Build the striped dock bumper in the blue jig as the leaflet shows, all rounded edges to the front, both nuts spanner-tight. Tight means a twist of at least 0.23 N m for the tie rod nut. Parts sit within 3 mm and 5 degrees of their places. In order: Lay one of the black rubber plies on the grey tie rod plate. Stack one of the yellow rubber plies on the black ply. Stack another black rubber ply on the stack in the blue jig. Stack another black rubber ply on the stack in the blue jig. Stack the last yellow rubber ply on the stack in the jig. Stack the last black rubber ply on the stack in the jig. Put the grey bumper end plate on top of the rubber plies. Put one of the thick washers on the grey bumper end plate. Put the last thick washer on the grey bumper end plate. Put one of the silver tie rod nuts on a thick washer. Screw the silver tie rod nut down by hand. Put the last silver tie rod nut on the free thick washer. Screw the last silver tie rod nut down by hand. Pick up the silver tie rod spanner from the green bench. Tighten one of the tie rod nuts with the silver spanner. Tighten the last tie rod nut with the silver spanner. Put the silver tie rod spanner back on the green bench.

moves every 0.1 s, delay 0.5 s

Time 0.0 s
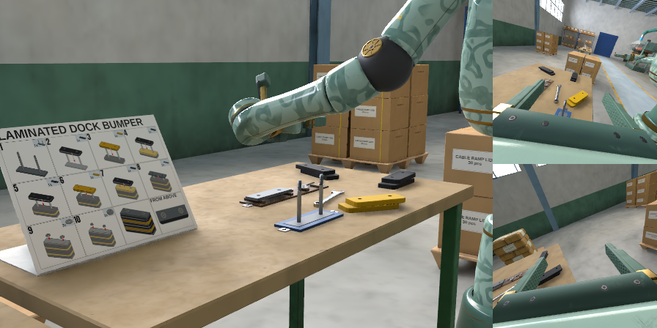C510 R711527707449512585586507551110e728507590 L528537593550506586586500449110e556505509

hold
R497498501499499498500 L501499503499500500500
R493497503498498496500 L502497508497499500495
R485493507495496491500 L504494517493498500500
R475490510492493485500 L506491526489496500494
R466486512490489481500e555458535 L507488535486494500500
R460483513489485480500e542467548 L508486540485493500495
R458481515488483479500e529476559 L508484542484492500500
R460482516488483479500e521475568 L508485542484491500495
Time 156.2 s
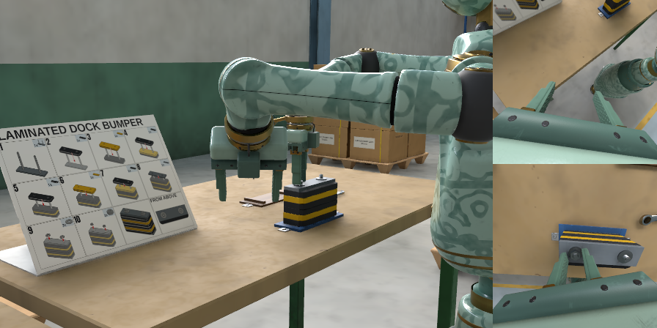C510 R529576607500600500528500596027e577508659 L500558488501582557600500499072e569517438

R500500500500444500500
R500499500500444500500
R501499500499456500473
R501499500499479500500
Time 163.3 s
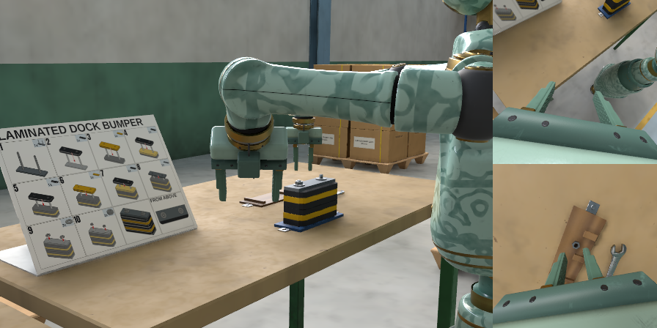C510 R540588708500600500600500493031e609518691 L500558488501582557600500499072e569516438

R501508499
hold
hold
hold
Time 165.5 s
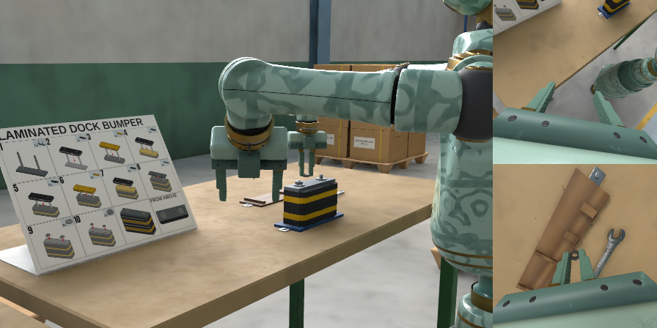C510 R541587690499600501599501514016e612517692 L500558488501582557600500499072e569516438

R502481448499482500500e483485490
R502481449500482500500e481486488
R502481449500482500500e479488486
R502481449499482500500
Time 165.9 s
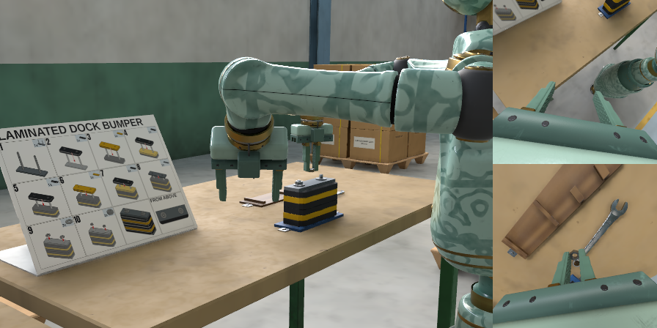C510 R542580669499600500592500540016e611513692 L500558488501582557600500499072e569516438

R502483453499483500500
R502487459499485499500
R502495472500490499500
R501503484500495500500
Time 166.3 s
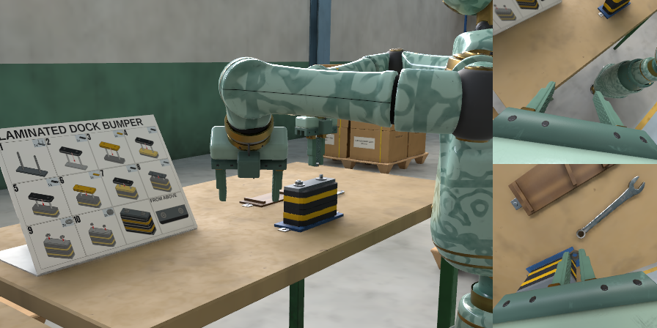C510 R543572647500600501578500563016e604507688 L500558488501582557600500499072e569516438

R500504493
hold
hold
hold
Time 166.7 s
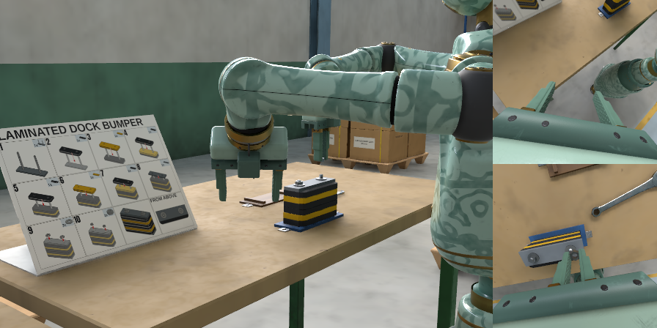C510 R544565628500600500561500579016e595503681 L500558488501582557600500499072e569517438

R501501501
R500503501499499500500
R500504501
R500505500
R501505500
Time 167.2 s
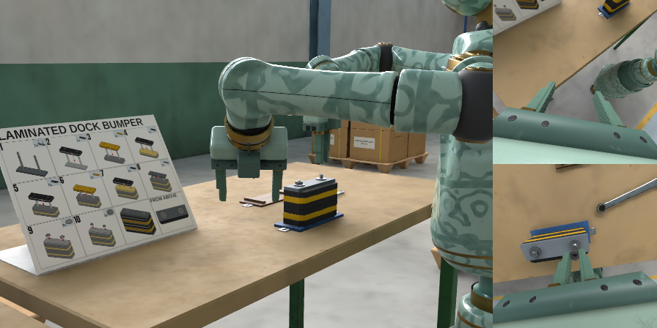C510 R544567625500600500559500580016e593503679 L500558488501582557600500499072e569517438

R501505500
R500504500
R500504500
R500504500
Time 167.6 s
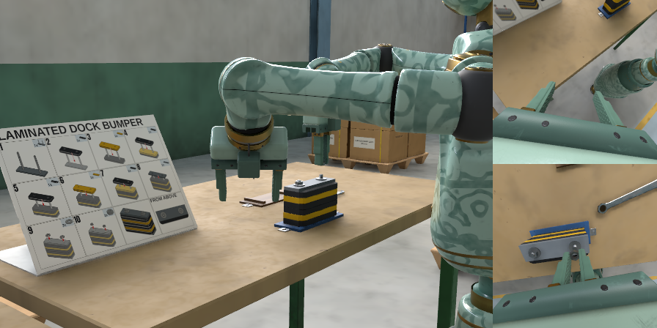C510 R544568626500600499559500581016e593504679 L500558488501582557600500499072e569517438

R501505500
R501505500
R501505500
R501504500
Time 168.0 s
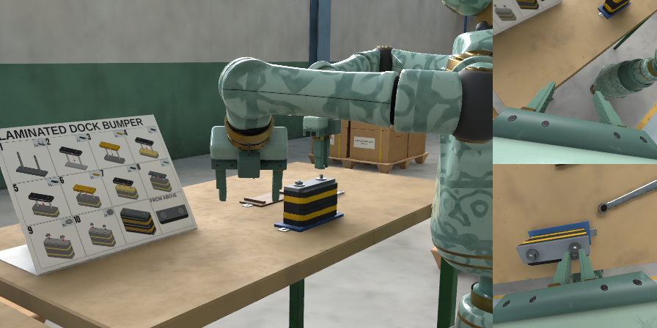C510 R544570626500600499559500581016e593506679 L500558488501582557600500499072e569517438

R500503500
R500502500
R500502500
R501502500
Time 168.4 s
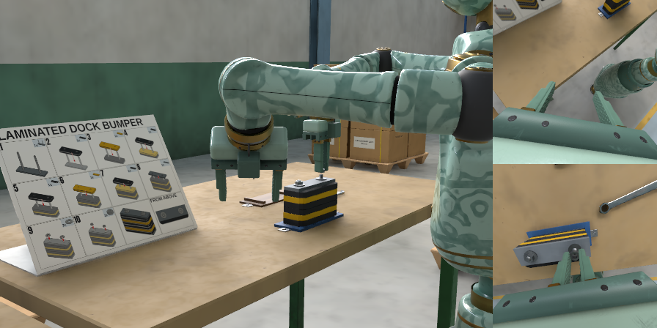C510 R544572626500600499559500581016e593507679 L500558488501582557600500499072e569517438

R501502500
R500501500
hold
hold
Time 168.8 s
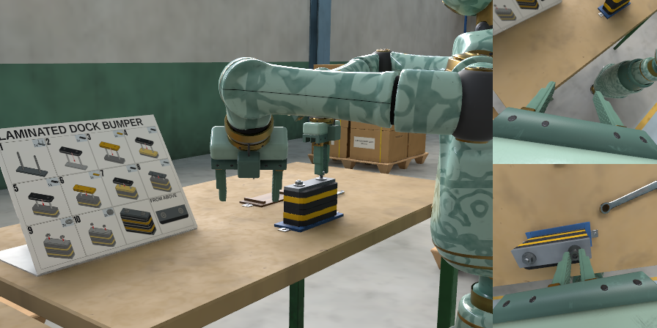C510 R544574626500600499559500581016e593508679 L500558488501582557600500499072e569517438

R500501500500522500500
R500501500500544500500
R500501500500552500500
R500501500501553500500
R500501500501554500500
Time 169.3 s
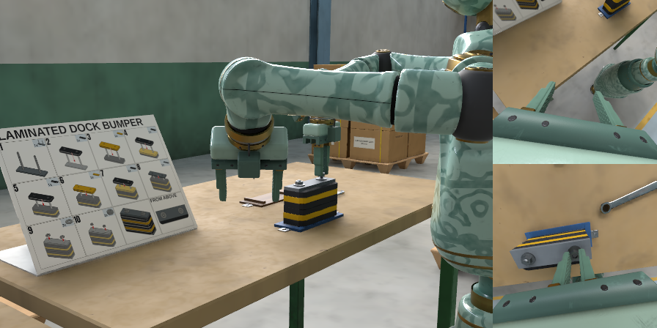C510 R544575626500600500559500581016e593508679 L500558488501582557600500499072e569517438

R501501500500553500500
R501501500500553500500
R501501500500553500500
R501501500500554500500
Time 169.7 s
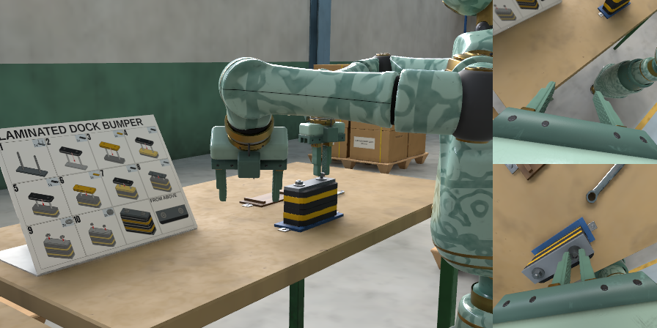C510 R544575626500600499591500542016e593511679 L500558488501582557600500499072e569517438

R501501500500551500500
R501501500500537500500
R501501499500522500500
R501501499500515500500e501515498
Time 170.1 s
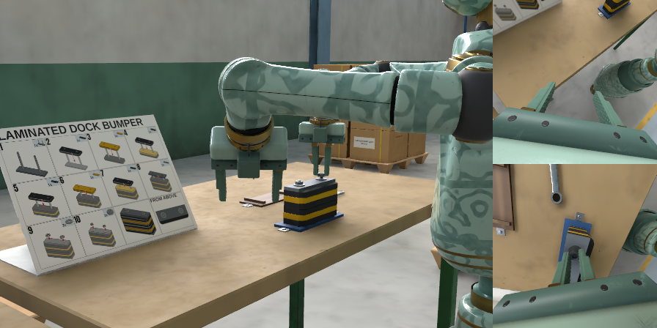C510 R544575626500600500594500466016e593516680 L500558488501582557600500499072e569517438

R501501499500513500511e502524497
R501501499500509500500
hold
hold
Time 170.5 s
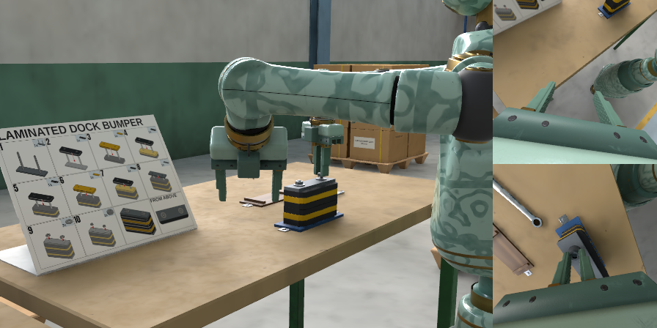C510 R544575626500600500550500413016e593521680 L500558488501582557600500499072e569517438

R500499500499496500500
R500499500499475500500
R500499501500454500500
R501500501500444500500
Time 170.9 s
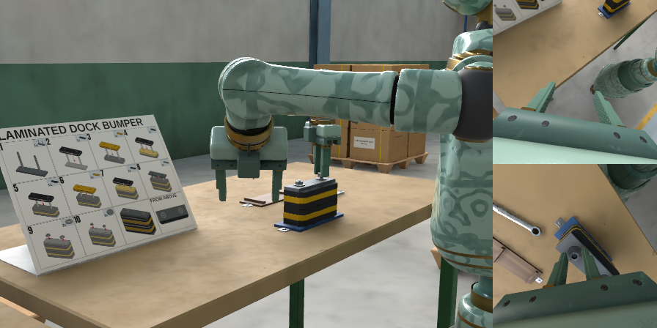C510 R544575625500600500533500406027e594528679 L500558488501582557600500499072e569516438

R501500500500442500500
R501499500500441500500
R500499500500441500500
R500499500500441500500
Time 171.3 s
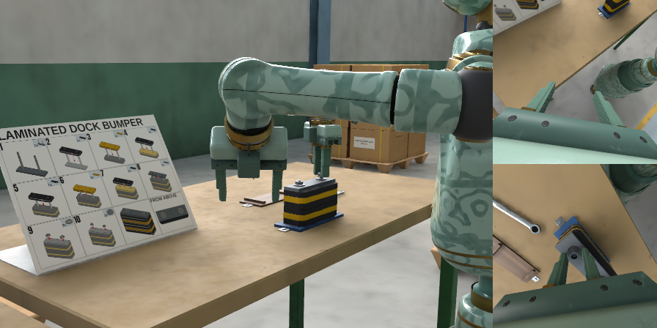C510 R544575625500600499547500412027e594527679 L500558488501582557600500499072e569516438

R500499500500442500500
R501499500500442500500
R501500500500441500500
R500500500499442500500
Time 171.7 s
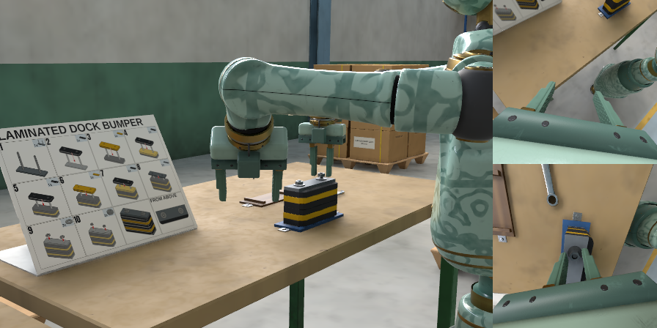C510 R544575626500600500597500476027e593520680 L500558488501582557600500499072e569516438

R500499500499442500500
R500499500500441500500
R501499500500441500500
R501499500500442500500
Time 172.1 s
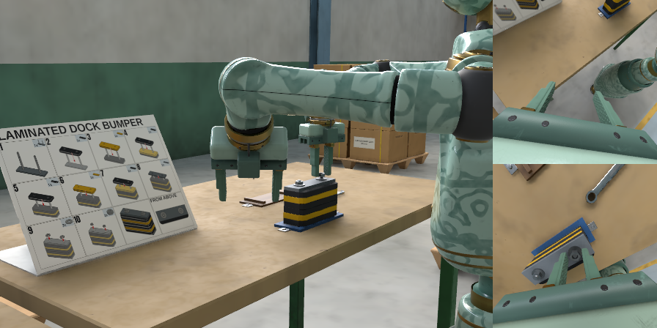C510 R544575626500600500580500560027e593514679 L500558488501582557600500499072e569516438

R500499500499442500500
R500500500499441500500
R500500500500442500500
R501499500500442500500
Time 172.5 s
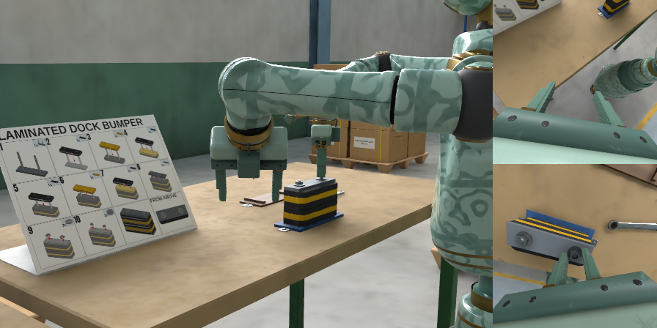C510 R544575625500600500506500600027e592509679 L500558488501582557600500499072e569516438

R501499500499442500500
R501500500499442500500
R500499500500441500500
R500499500500441500500
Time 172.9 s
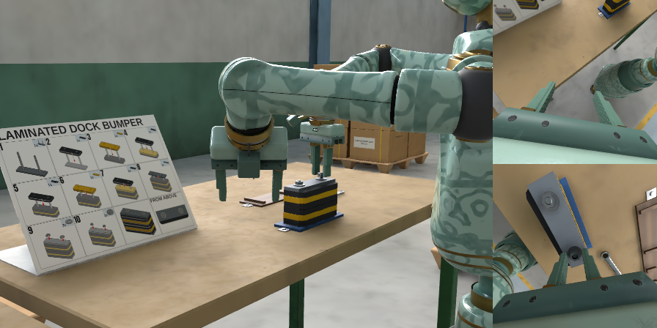C510 R544575626500600500427500569027e592504678 L500558488501582557600500499072e569516438

R500499500500445500473
R501500500500467500500
R501500500500488500500
hold
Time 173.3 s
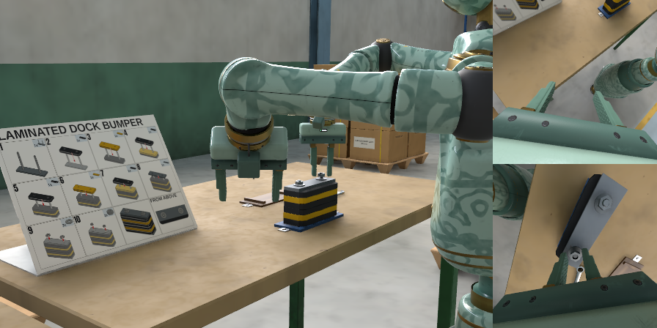C510 R544575625500600500401500489027e592501677 L500558488501582557600500499072e569516438

R500500500500504500500
R500500500500524500500
R500500500500546500500
R500500500500557500500
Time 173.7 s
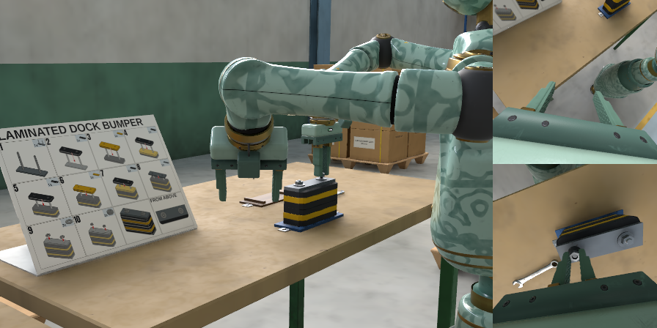C510 R544575625500600500433500426017e592498676 L500558488501582557600500499072e569516438

R500500500500558500500
R501500500500558500500
R501500500500559500500
R501500500500558500500
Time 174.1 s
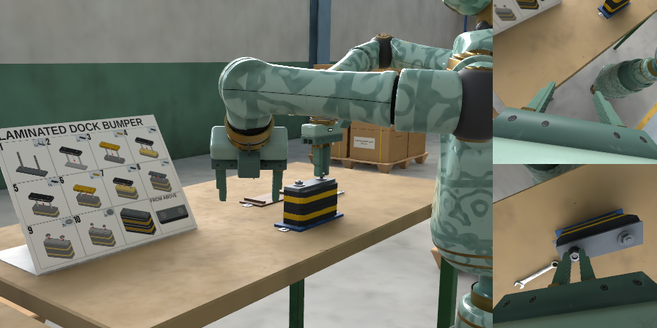C510 R544575625500600500424500435016e592498676 L500558488501582557600500499072e569516438

R501500500500558500500
R501500500500559500500
R501500500500558500500
R501500500500558500500
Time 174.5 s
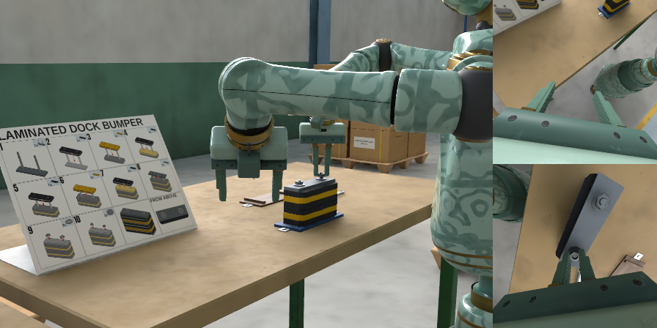C510 R544575625500600500401500515016e592502677 L500558488501582557600500499072e569516438

R501500500500558500500
R501500500500559500500
R501500500500559499500
R501500499500558499500
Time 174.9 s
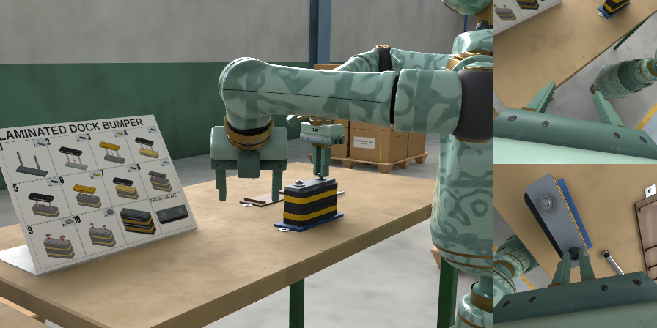C510 R544575625500600500448500585016e592506678 L500558488501582557600500499072e569516438

R501500499500558500500
R501500499500558500500
R501500499500558500500
R501500499500558500500
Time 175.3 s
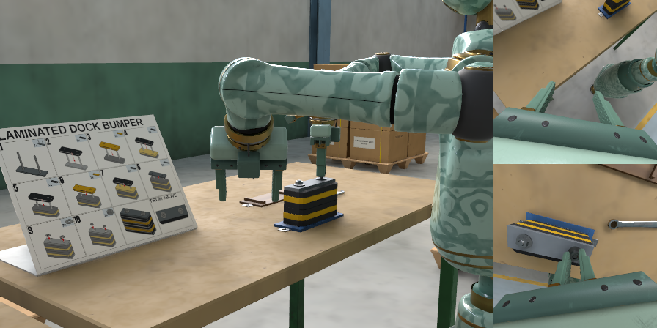C510 R544575626499600500532501595016e593510679 L500558488501582557600500499072e569516438

R501500499500558500500
R500500499500558500500
R500500499500558500500
R500500499500559500500
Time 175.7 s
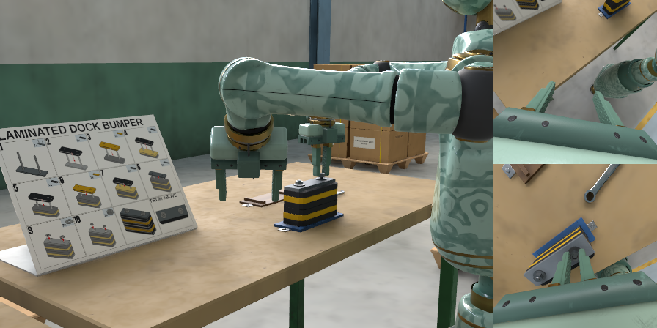C510 R544575626499600500593501537016e593516680 L500558488501582557600500499072e569516438

R500500499500555500500
R500500499500534500500e501514498
hold
hold
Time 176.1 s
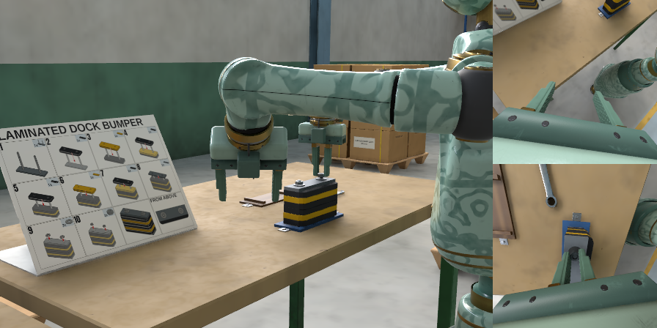C510 R544575626500600500588500453016e593522680 L500558488501582557600500499072e569516438

hold
R500500499500500501511
hold
hold
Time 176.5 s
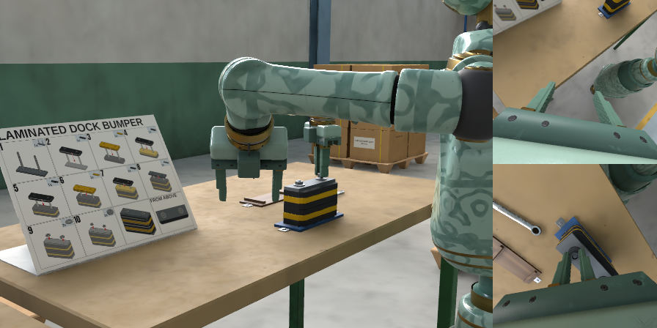C510 R544575626500600500534500406016e594528678 L500558488501582557600500499072e569516438

hold
R500500500499487500500
R500500500500464499500
R501499500500447500500
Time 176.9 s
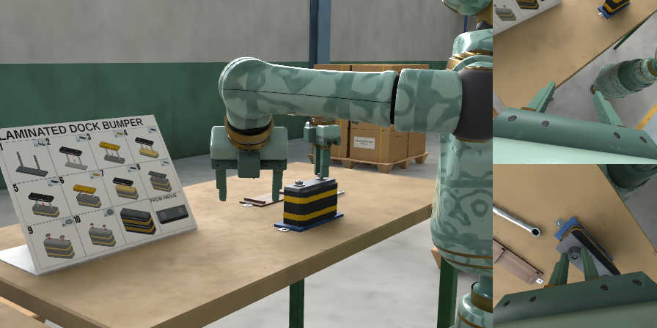C510 R544575626500600500532500405027e594529678 L500558488501582557600500499072e569516438

R501499500500441500500
R501499501500442500500
R500499500500442500500
R500499500500442500500
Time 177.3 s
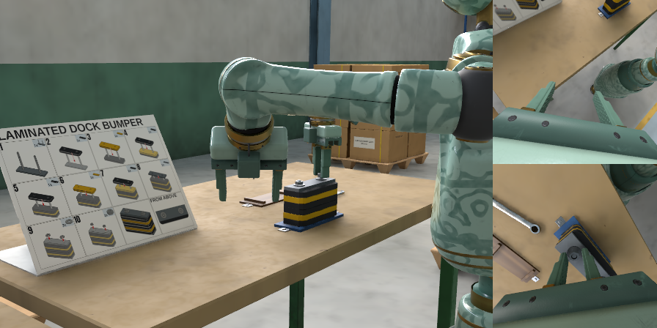C510 R544576625500600500546500411027e594528679 L500558488501582557600500499072e569516438

R500500500500442500500
R501500500500442500500
R501499500500442500500
R501499500500441500500
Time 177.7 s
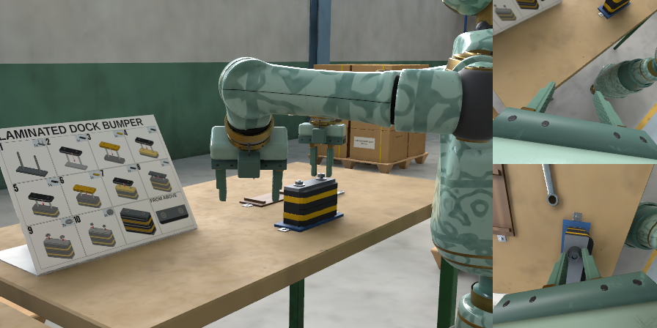C510 R544575626500600500597500477027e593522679 L500558488501582557600500499072e569516438

R500499500500442500500
R500499500499441500500
R500499500499442500500
R501500501500442500500
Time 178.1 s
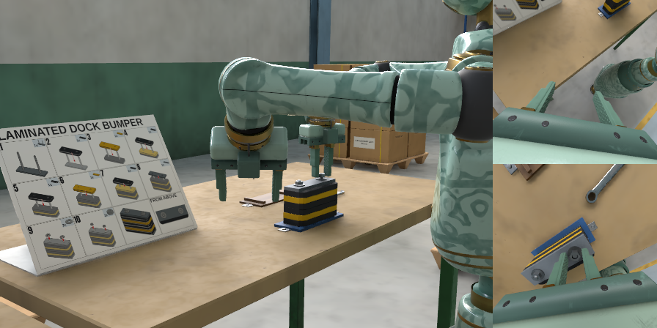C510 R544575626500600500580500560027e593516680 L500558488501582557600500499072e569516438

R501499500500441500500
R500499500500441500500
R500499500500442500500
R500500500500442500500
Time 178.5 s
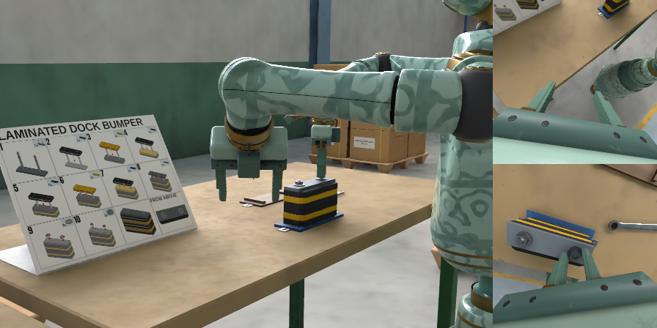C510 R544575625500600499506501600027e593510679 L500558488501582557600500499072e569516438

R501500500500442500500
R501499500499441500500
R500499500499441500500
R500499500500441500500
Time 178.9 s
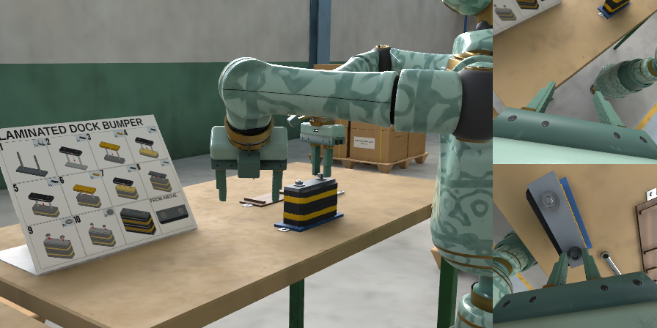C510 R544575626500600500427500569027e592505678 L500558488501582557600500499072e569516438

R501500500500442500500
R500499500500455500473
R500500501500478500500
R500500500500494500500
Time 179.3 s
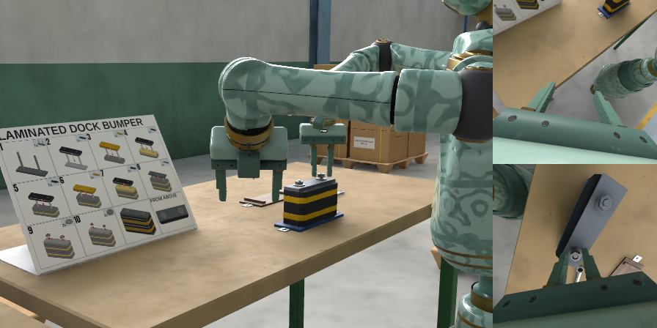C510 R544575625500600500401500489027e592501677 L500558488501582557600500499072e569516438

hold
R500500500500513500500
R500500500500536500500
R500500500500553500500
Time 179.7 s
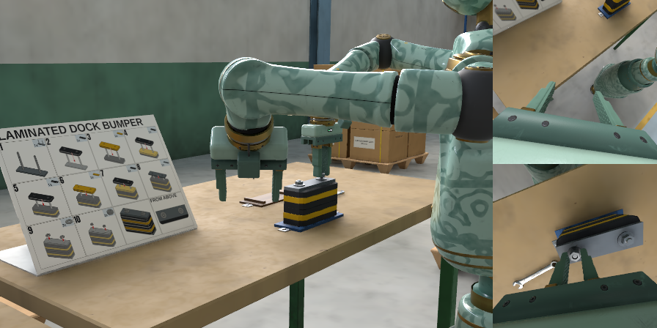C510 R544575625500600500433500426017e592498676 L500558488501582557600500499072e569516438

R501500500500558500500
R501500500500558500500
R501500500500559500500
R501500500500559500500
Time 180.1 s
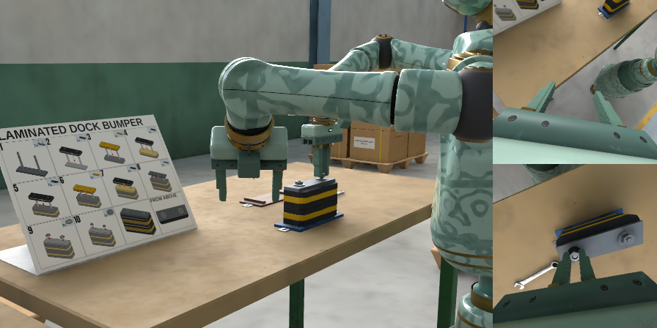C510 R544575625500600500424500435016e592498676 L500558488501582557600500499072e569516438

R501500500500558500500
R501500500500558500500
R501500500500558500500
R501500500500558499500
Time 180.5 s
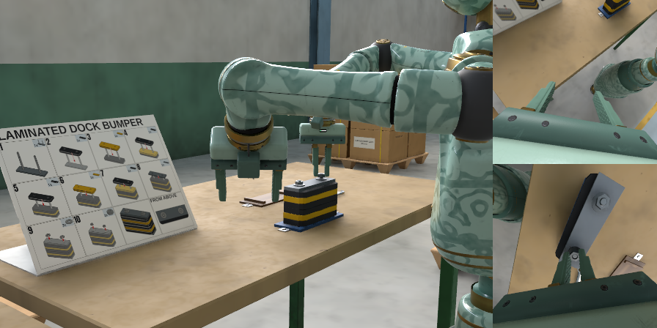C510 R544575625500600500401500514016e592501677 L500558488501582557600500499072e569516438

R501500500500559499500
R501500500500559500500
R501500500500558500500
R501500500500558500500
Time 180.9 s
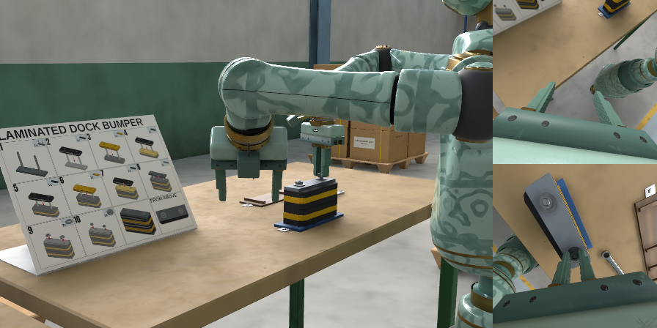C510 R544575626499600500448500585016e592506678 L500558488501582557600500499072e569516438

R501500499500558500500
R501500499500558500500
R501500499500558500500
R501500499500558500500
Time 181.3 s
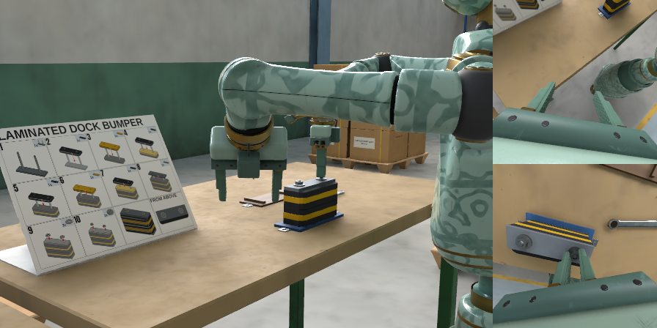C510 R544575626499600500532500595016e593510679 L500558488501582557600500499072e569516438

R501500499500559500500
R501500499500558500500
R500500499500558500500
R500500499500558500500
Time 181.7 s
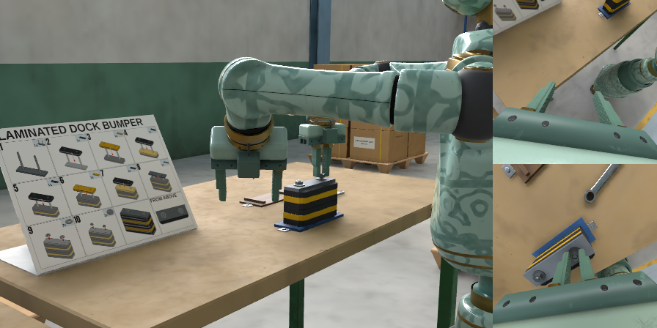C510 R544575626499600500593501537016e593516680 L500558488501582557600500499072e569516438

R500500499500559500500
R500500499499546500500
R500500499499522501500
hold
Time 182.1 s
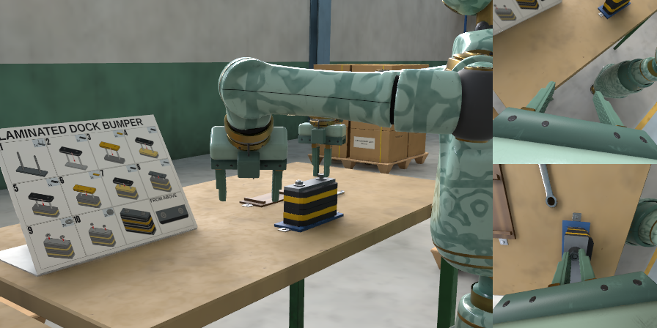C510 R544575626500600500588500453016e593522680 L500558488501582557600500499072e569516438

R500500499500500500500
hold
hold
R500500499500500500511
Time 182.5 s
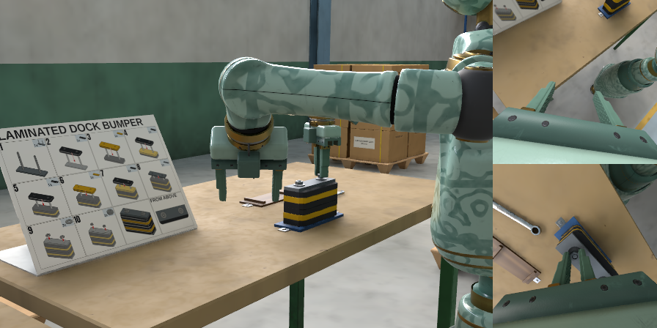C510 R544575626500600500534500406016e594528679 L500558488501582557600500499072e569516438

hold
hold
hold
R501500500500486500500
R501500500500463500500
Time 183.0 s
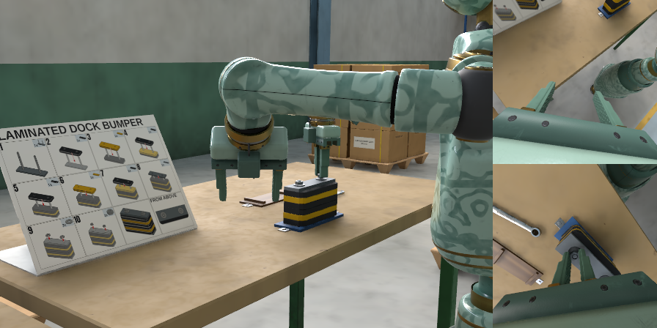C510 R544575626500600500532500405021e594528679 L500558488501582557600500499072e569516438

R500499501500448500500
R500499501499443500500
R500499500499441500500
R501499500500441500500
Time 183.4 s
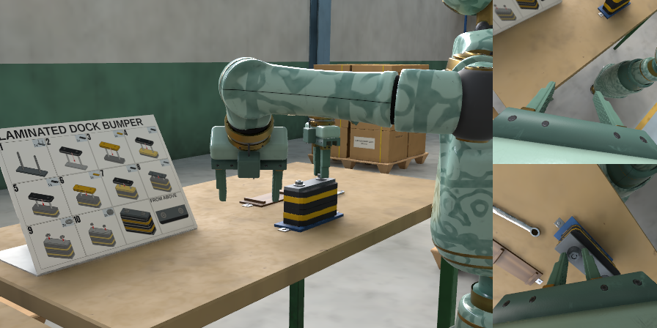C510 R544576625500600500535500406027e594528678 L500558488501582557600500499072e569516438

R501499500500442500500
R501499500500442500500
R500499500500441500500
R500499500499442500500
